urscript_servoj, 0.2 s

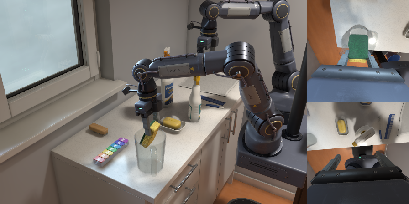R joints -55 32 -8 69 -9 94 48, 370 72 317, 0 0 -100, 0 -100 0, 110. L joints 49 19 30 80 -31 86 -15, 393 472 183, -16 0 -99, 0 -100 0, 51. Torso joints 529. Camera -128 1298 813, 47 -75 -47, -85 -53 0
servoj([-0.9605, 0.5560, -0.1362, 1.2123, -0.1605, 1.6402, 0.8455]) # right
rq_move(0) # right
servoj([0.8510, 0.3292, 0.5277, 1.3988, -0.5488, 1.5016, -0.2671]) # left
rq_move(137) # left
set_torso([0.529])

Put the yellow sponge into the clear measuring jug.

servoj([-0.9607, 0.5550, -0.1362, 1.2133, -0.1605, 1.6401, 0.8456]) # right
servoj([0.8505, 0.3735, 0.5046, 1.4488, -0.5707, 1.4277, -0.2417]) # left
rq_move(141) # left
